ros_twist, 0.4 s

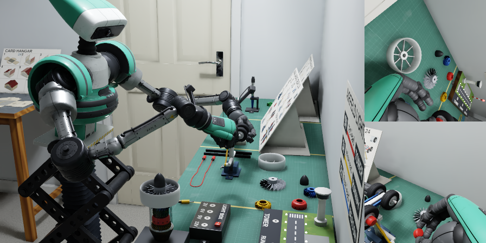R 565 -138 155, 0 51 -86, 97 21 13, 6, tips 15 34 124, 24 59 126, 6 51 124, -10 42 57, -22 42 52. L 603 54 134, 6 -100 4, -62 0 78, 17, tips 16 -31 124, 24 -63 125, 6 -63 125, -9 -40 66, -21 -39 59. Base. Camera 761 -1403 617, -24 93 -29, 97 25 -2

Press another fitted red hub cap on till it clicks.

right_twist: {linear: {x: 0.002, y: -0.001, z: 0.094}, angular: {x: 0.40, y: 0.43, z: -0.26}}
right_gripper: {position: 0.000}
right_thumb: {thumb_x: 0.000, thumb_y: 0.000, thumb_z: 0.000}
right_index: {index_x: 0.000, index_y: 0.000, index_z: 0.000}
right_middle: {middle_x: 0.000, middle_y: 0.000, middle_z: 0.000}
right_ring: {ring_x: 0.000, ring_y: 0.000, ring_z: 0.000}
right_little: {little_x: 0.000, little_y: 0.000, little_z: 0.000}
left_twist: {linear: {x: -0.008, y: 0.108, z: 0.008}, angular: {x: 0.31, y: -0.34, z: -0.21}}
left_gripper: {position: 0.017}
left_thumb: {thumb_x: 0.000, thumb_y: 0.000, thumb_z: 0.000}
left_index: {index_x: 0.000, index_y: 0.000, index_z: 0.000}
left_middle: {middle_x: 0.000, middle_y: 0.000, middle_z: 0.000}
left_ring: {ring_x: 0.000, ring_y: 0.000, ring_z: 0.000}
left_little: {little_x: 0.000, little_y: 0.000, little_z: 0.000}
cmd_vel: {linear: {x: 0.000, y: -0.001}, angular: {z: -0.002}}
